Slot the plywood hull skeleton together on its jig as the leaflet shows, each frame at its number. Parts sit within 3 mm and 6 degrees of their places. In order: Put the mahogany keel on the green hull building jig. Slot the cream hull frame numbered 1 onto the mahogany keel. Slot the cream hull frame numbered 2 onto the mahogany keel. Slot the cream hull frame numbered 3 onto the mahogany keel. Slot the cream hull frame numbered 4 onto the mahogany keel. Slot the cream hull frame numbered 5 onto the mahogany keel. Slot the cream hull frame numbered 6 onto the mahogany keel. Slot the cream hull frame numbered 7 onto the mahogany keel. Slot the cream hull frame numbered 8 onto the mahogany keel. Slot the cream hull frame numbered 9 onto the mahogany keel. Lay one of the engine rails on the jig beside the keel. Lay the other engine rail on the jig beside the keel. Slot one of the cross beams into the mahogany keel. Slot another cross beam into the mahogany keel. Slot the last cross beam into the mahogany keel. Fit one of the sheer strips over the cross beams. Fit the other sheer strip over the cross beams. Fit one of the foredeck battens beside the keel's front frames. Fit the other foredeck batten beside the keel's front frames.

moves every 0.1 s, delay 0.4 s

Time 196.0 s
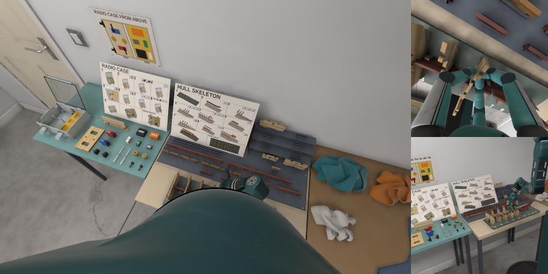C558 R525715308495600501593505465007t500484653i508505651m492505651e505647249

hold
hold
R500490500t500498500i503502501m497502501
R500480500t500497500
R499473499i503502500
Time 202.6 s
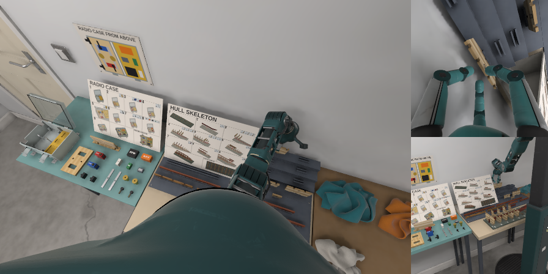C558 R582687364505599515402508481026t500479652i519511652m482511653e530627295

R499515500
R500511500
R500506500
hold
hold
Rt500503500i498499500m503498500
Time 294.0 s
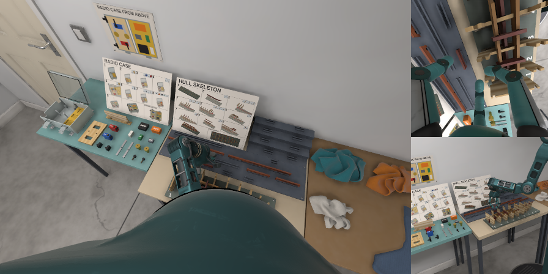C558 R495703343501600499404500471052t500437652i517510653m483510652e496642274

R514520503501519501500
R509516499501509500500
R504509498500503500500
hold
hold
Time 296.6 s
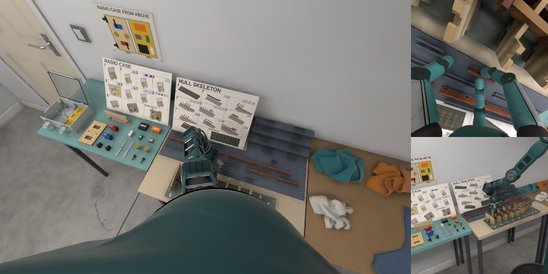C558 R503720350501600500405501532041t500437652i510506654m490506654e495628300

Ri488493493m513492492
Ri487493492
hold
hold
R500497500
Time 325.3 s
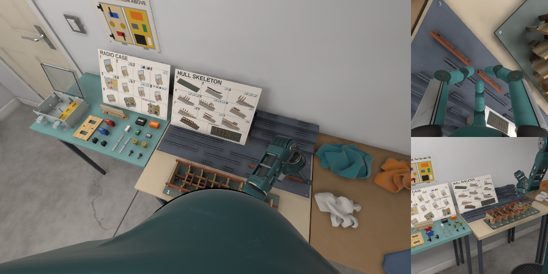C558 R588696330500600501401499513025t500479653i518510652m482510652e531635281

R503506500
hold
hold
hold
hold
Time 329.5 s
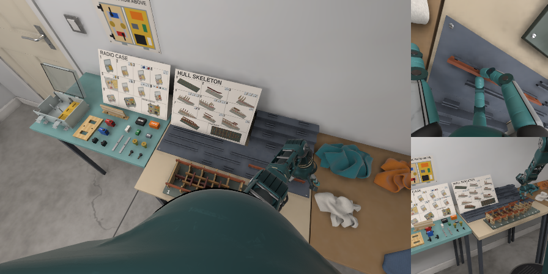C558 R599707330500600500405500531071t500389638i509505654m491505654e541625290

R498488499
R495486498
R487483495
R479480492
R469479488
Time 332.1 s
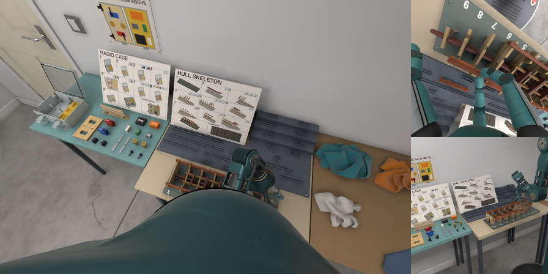C558 R547687309500600500405500531070t500390638i509505654m491505654e507646255

R500508500
R500508500
R500508500
R500506500
R500504500
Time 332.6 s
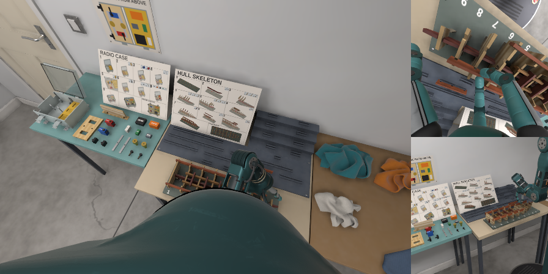C558 R547692309499600501405499531070t500390638i509505654m491505654e506646254

R500502500
hold
hold
Rt500498499i507504500m493504500
hold
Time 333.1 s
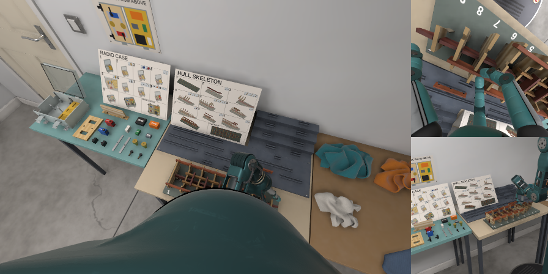C558 R547694309500600501405499531070t500390638i509505654m491505654e506646254

Ri507504499
Ri507504500m493504500
Ri503502500m497502500
hold
hold
Rm500500499
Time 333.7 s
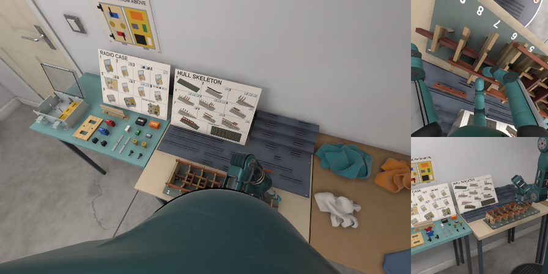C558 R547694309500600501405499531083t500387637i516509653m484509653e506646254

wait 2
R502487504
R506476511499500501500
R516482529
R524497545
R528511551499500500500
R527520549500500499500
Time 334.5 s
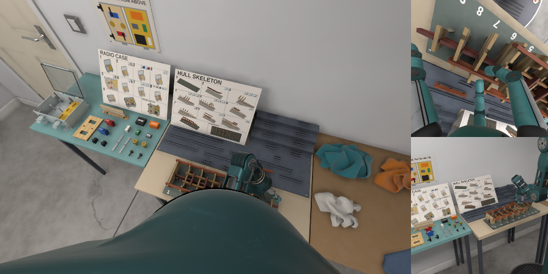C558 R548691311499600501405499531085t500388637i518510653m483510652e508646257

R523525541
R518526531501500498500
R511524519
R505519510
R501511503
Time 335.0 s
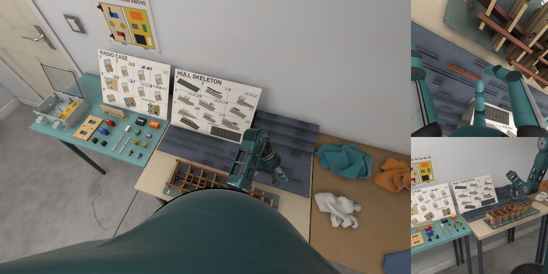C558 R560694333499600499405499531085t500388637i518510653m483510652e518638281

R500504501
hold
hold
hold
hold
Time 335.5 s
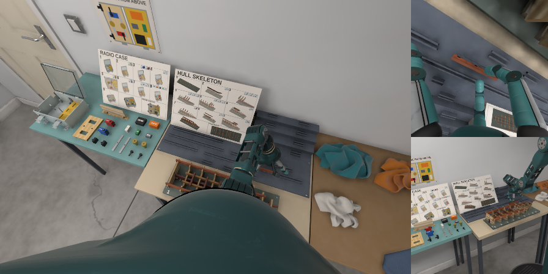C558 R564703341500600499405501531085t500388637i518510653m483510652e521635287

hold
R500505500501501500500
R500510500
R501510500
R501507501
hold
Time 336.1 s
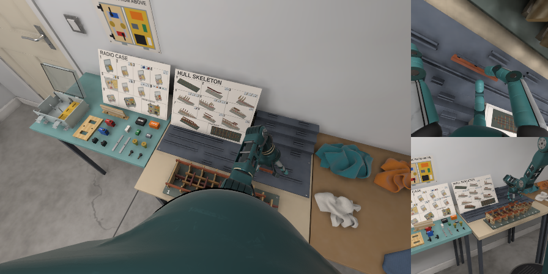C558 R564704341501600500405501531085t500388637i518510653m483510652e521635287

hold
hold
hold
R500500499
hold
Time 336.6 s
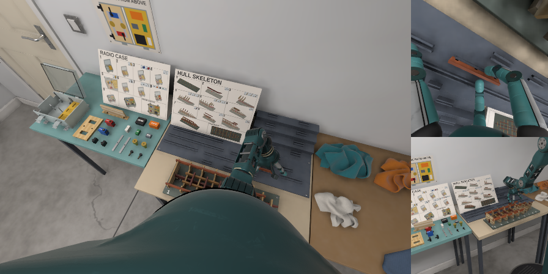C558 R564707341500600500405500532085t500388637i518510653m483510652e522634288

R499500499
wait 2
R500500500
Ri492495500m507496501
Ri493496500
Ri492495499m507496500
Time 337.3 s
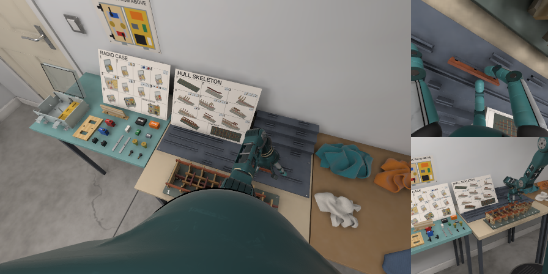C558 R564707341501600500405500532085t500387637i518510653m483510652e521635288

Ri494497499m506496499
hold
Ri495497499m506496498
Ri493496498m509495497
Ri491495496m511494495
Ri490494495m512493494
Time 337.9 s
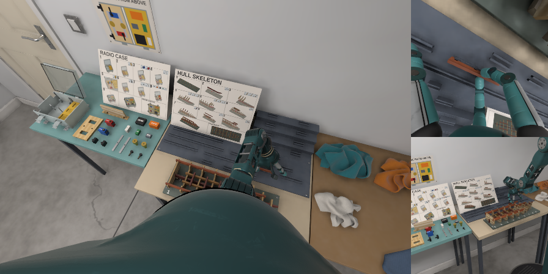C558 R564707341501600500405500532073t500387637i509505654m490506654e521635288

Ri489493493m514492492
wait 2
R500494499
R500486499
R498479495500499501500
R495474490
R490471480500498500500
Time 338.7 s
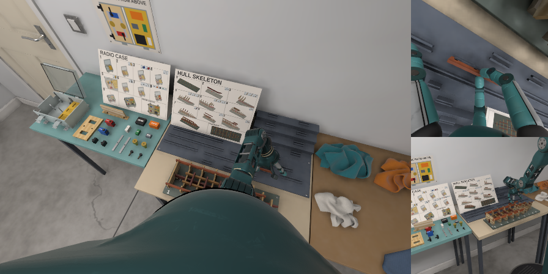C558 R564707341500600500405500532072t500388637i509505654m491505654e521635287

R485470472500498500500
R480471463500498500500
R478474457500498501500
R476480451499499501500
R475486449499501500500
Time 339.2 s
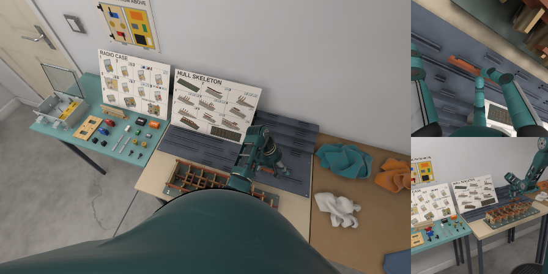C558 R560693333500600501405500530072t500388637i509505654m492505654e517640277

R476493450499502500500
R478500454499502500500
R484508466499502500500
R491512481
R496509493
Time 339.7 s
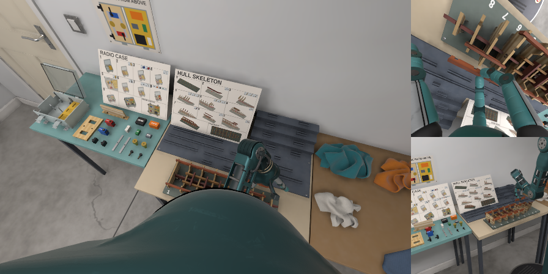C558 R549683310500600501404500529072t500388637i509505654m492505654e507646255

hold
hold
hold
hold
hold
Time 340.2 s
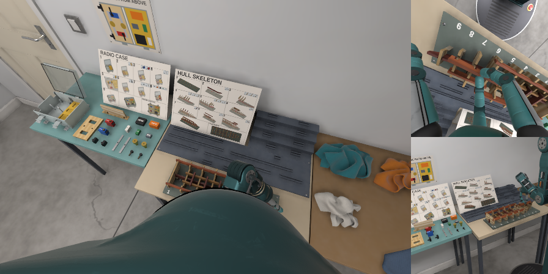C558 R543686298501600501405500531072t500388637i509505654m492505654e502647244

hold
hold
hold
R501503501497500501500
R501507502495499502500
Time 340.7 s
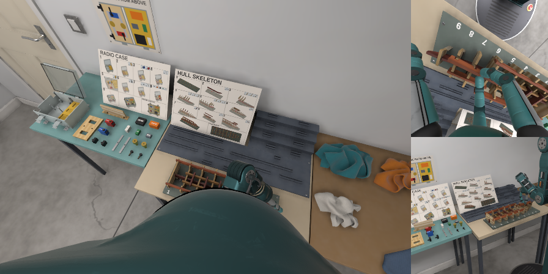C558 R543686298500600500405500531072t500388637i509505654m492505654e502647244

R501508502496499501500
R501507500
R500507500
R500508499
R500509500
R500509500
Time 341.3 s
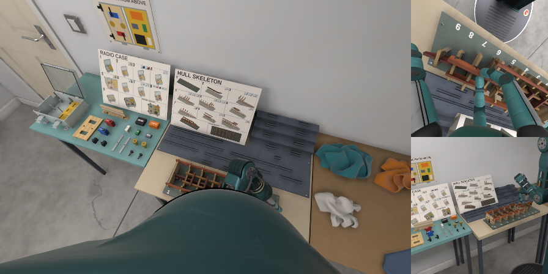C558 R544689298499600495405501530072t500388637i509505654m492505654e503647246

R500507500
R500504500
hold
hold
Ri508504500m492504500
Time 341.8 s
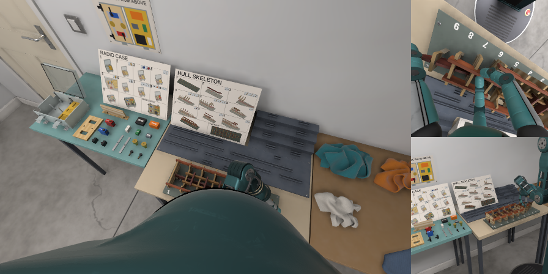C558 R544694298499600495405501530072t500388637i509505654m492505654e503647246

Ri507504500m493504500
Ri507504499
Ri507504500m493504500
Ri503502500m497502499
Ri501501500
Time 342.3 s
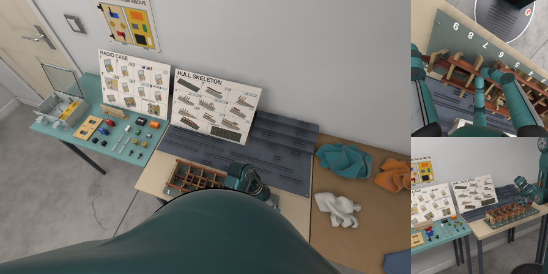C558 R544694298499600495405501530078t500388637i513507653m488507653e503647246

hold
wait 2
R500487500501500500500t500534516i511506500m488507500
R500472500502500499500t500539516
R499460500505500496500t500533511
R499456499507500494500t500518502
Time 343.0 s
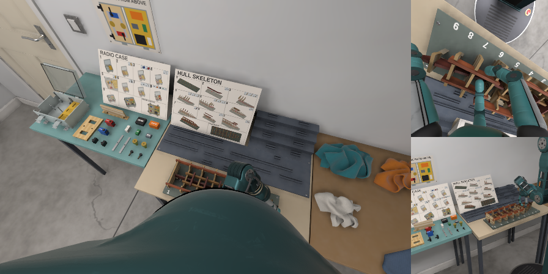C558 R544694298499600495405501530085t500388637i518510653m483510653e503647246

R499463498506500495500t500514500
R500474499504500496500t500516500
R500487500t500517500
R500496501t500515500
Rt500512500
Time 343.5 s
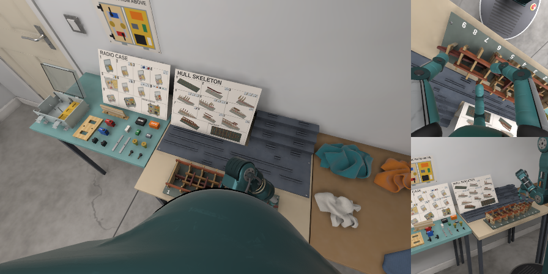C558 R544674298506600505405505531071t500435653i528516653m471517653e503647245

Rt500512500
Rt500512500
Rm501500500
Rt500506498i492495497m509495497
Rt500503500i500500499m500500499
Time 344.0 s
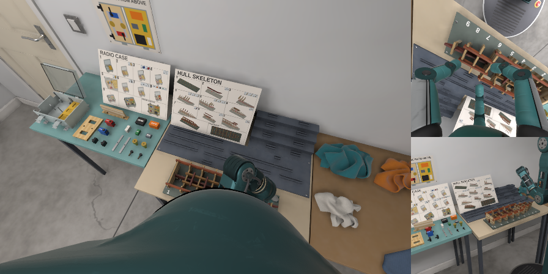C558 R544672298508600506405505531058t500455653i529516653m471517653e503647245

Rt500503500i502501500m498501500
hold
hold
hold
hold
